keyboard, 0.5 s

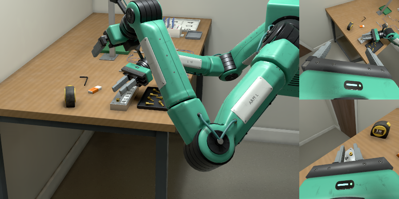R -104 665 1647, -65 37 -66, -71 0 70, 28. L -99 424 1368, -42 63 65, 82 -5 58, 110. Camera 1534, 0 39 92, 100 -1 0

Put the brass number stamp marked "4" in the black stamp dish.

R> f1
